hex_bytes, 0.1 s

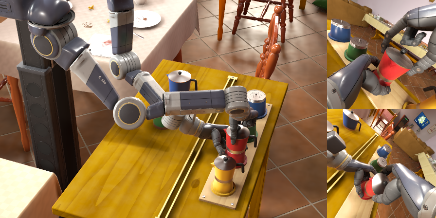R 240 1033 1298, 1 100 0, 40 -1 92, 64, tips 16 6 124, 24 85 125, 7 86 126, -10 43 55, -22 42 51. L 240 1116 1301, 54 48 -70, -79 0 -61, 65, tips 15 -5 124, 24 -85 125, 6 -86 125, -10 -40 66, -21 -39 59. Base. Camera 1159, 0 59 81, 100 0 0

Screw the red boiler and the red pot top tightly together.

8028057F57FB80371C7C48008008008008008008008008008008008008008008008008008008008008005BB80281B800800811800800811800800800800800800800800800800
